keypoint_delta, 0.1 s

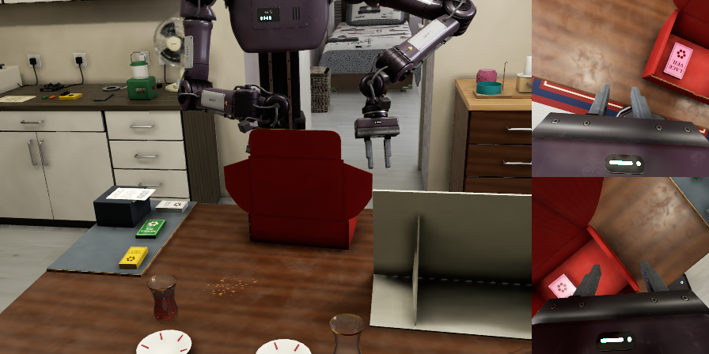R -44 542 1374, -26 94 -22, -66 0 75, 65. L 274 513 1410, 1 90 -44, -100 0 -2, 34. Base. Camera 658, -2 35 93, 100 5 0

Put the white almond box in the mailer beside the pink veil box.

R461500514479500506506500516 L500500500500500500500499500 B500500500
